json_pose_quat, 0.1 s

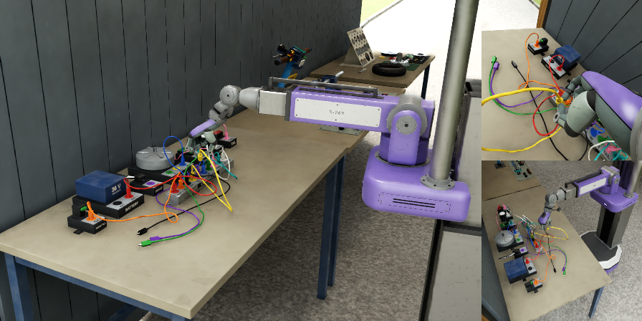R 688 49 179, -11 15 -98, 99 15 -8, 0, tips 17 38 104, 19 59 104, 7 33 70, -8 29 65, -17 31 57. Base. Camera 87 1556 805, 27 -89 -37, -95 -30 1
{"arm": {"position": [0.688, 0.049, 0.179], "rotation": [0.090, -0.651, -0.753, -0.022], "gripper": 0.000, "thumb": [0.017, 0.038, 0.104], "index": [0.019, 0.059, 0.104], "middle": [0.007, 0.033, 0.070], "ring": [-0.008, 0.029, 0.065], "little": [-0.017, 0.031, 0.057]}, "base": [0.000, 0.000, 0.000]}

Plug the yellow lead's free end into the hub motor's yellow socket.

{"arm": {"position": [0.704, 0.010, 0.183], "rotation": [0.122, -0.773, -0.622, -0.027], "thumb": [0.020, 0.057, 0.087], "index": [0.022, 0.043, 0.093], "middle": [0.007, 0.033, 0.071], "ring": [-0.008, 0.029, 0.064], "little": [-0.016, 0.031, 0.058]}}
